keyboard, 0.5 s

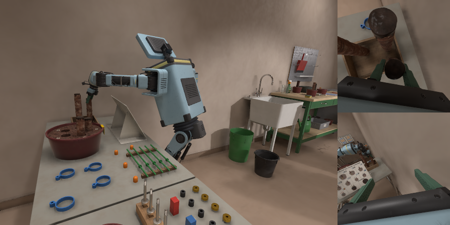R 42 87 1993, -94 35 -7, -7 0 100, 110. L -671 340 1558, -38 93 0, 1 0 100, 45. Base. Camera 1301, 1 25 97, 100 -4 0

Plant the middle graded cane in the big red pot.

L> r61 x10
